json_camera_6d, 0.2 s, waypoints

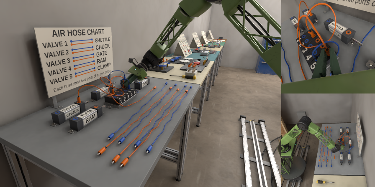R -97 -42 948, -70 69 -20, -54 -32 78, 11. Base. Camera 371, 1 -93 -37
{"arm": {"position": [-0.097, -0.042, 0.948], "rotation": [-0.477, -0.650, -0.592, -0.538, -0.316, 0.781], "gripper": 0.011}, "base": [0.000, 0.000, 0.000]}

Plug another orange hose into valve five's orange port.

{"arm": {"position": [-0.096, -0.043, 0.947], "rotation": [-0.476, -0.651, -0.592, -0.538, -0.317, 0.781], "gripper": 0.021}, "base": [0.000, 0.000, 0.000]}
